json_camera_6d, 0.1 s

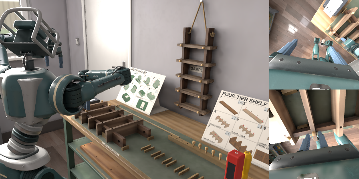R -300 113 1488, 1 96 28, 61 22 -76, 28. L -526 -158 1553, 0 96 28, 88 14 -46, 110. Base. Camera 643, 0 -96 -28
{"right": {"position": [-0.300, 0.113, 1.488], "rotation": [0.791, -0.178, 0.585, 0.612, 0.222, -0.759], "gripper": 0.028}, "left": {"position": [-0.526, -0.158, 1.553], "rotation": [0.476, -0.247, 0.844, 0.880, 0.136, -0.456], "gripper": 0.110}, "base": [0.000, 0.000, 0.000]}

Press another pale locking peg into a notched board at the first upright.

{"right": {"position": [-0.278, 0.108, 1.472], "rotation": [0.791, -0.178, 0.586, 0.612, 0.221, -0.759], "gripper": 0.028}, "left": {"position": [-0.526, -0.158, 1.553], "rotation": [0.476, -0.246, 0.844, 0.880, 0.136, -0.456], "gripper": 0.110}, "base": [0.000, 0.000, 0.000]}
